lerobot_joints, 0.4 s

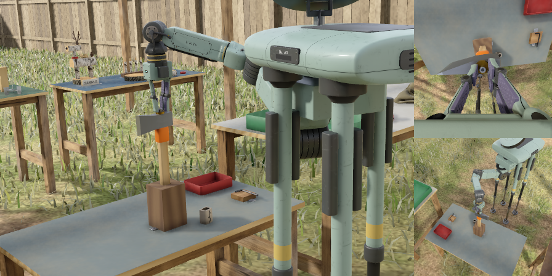R joints 13 115 -82 64 -71 107 45, 770 222 423, 0 0 -100, 18 -98 1, 21. Torso joints 618. Base. Camera -1097 818 784, 90 -37 -24, -39 -92 -4
{"j1.pos": 13.1, "j2.pos": 114.6, "j3.pos": -81.9, "j4.pos": 64.2, "j5.pos": -70.8, "j6.pos": 107.4, "j7.pos": 45.2, "grip.pos": 17, "t1.pos": 618.0, "forward.pos": 0.0, "left.pos": 0.0, "turn_left.pos": 0.0}

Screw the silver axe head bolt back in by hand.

{"j1.pos": 13.2, "j2.pos": 112.0, "j3.pos": -77.8, "j4.pos": 65.0, "j5.pos": -74.5, "j6.pos": 109.4, "j7.pos": -7.1, "grip.pos": 17, "t1.pos": 618.0, "forward.pos": -0.1, "left.pos": 0.2, "turn_left.pos": 0.0}
